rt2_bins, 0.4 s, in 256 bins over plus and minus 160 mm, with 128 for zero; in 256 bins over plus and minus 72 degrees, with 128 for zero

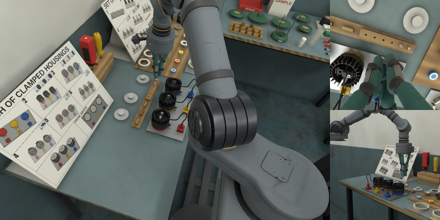R 436 -449 910, 1 -1 -100, 87 -50 1, 7. Base. Camera 272 210 1521, 10 -62 -78, -96 -28 10

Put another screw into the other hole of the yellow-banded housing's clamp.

0 83 177 129 128 128 128 245 128 128 128
